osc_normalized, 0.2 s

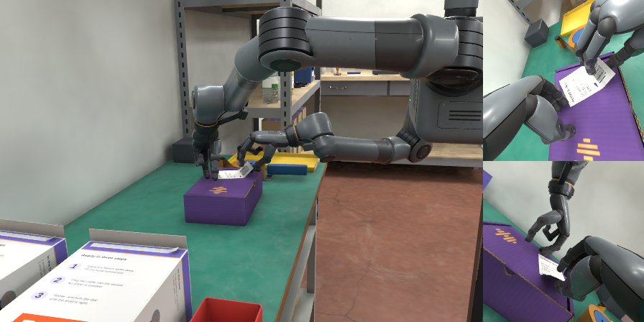R 549 -66 861, 55 9 -83, 81 15 56, 15, tips 16 31 123, 25 62 124, 6 62 125, -13 41 66. L 621 24 856, -11 16 -98, -53 83 19, 36, tips 17 -21 123, 26 -74 125, 6 -72 125, -13 -40 66. Base. Camera 208 1071 1199, 29 -92 -27, -96 -29 -3

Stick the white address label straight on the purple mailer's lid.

[-0.001, 0.004, -0.037, 0.000, 0.000, 0.000, 0.66, 0.000, 0.000, 0.000, 0.000, 0.000, 0.000, 0.000, 0.000, 0.000, 0.000, 0.000, 0.000, -0.027, -0.001, 0.004, 0.000, 0.000, 0.000, 0.26, 0.000, 0.000, 0.000, 0.000, 0.000, 0.000, 0.000, 0.000, 0.000, 0.000, 0.000, 0.000, -0.001, 0.000, -0.001]
